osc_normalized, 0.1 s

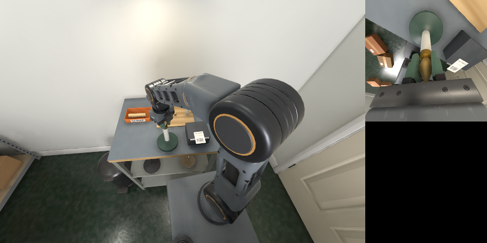R 390 166 177, 0 0 -100, 62 -78 0, 21. Base. Camera 14 152 652, 61 -12 -78, -19 -98 0

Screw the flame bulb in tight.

[0.000, 0.000, 0.000, 0.000, 0.000, -0.004, 0.23, 0.000, 0.000, 0.000]
